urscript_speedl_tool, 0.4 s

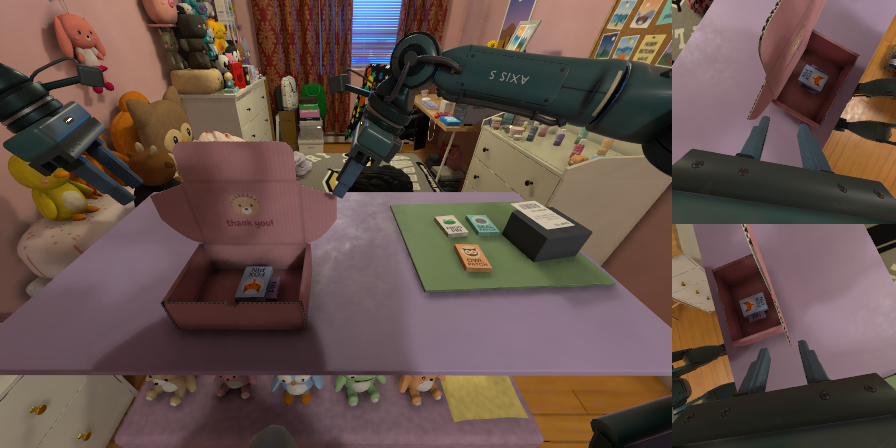R 11 214 418, -47 88 7, 13 -1 99, 40. L -332 197 369, 37 91 19, 30 8 -95, 40. Base. Head -12 36. Camera 444, 0 59 81, 100 0 0

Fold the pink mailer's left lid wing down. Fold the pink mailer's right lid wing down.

speedl(in_tool([0.000, 0.000, 0.000, 0.00, 0.00, 0.00]), a=5) # right
rq_move(163) # right
speedl(in_tool([-0.003, -0.100, 0.034, -0.25, -0.57, 0.25]), a=5) # left
rq_move(162) # left
set_base([0.000, 0.000, 0.000])
set_head([0.00, 0.00])
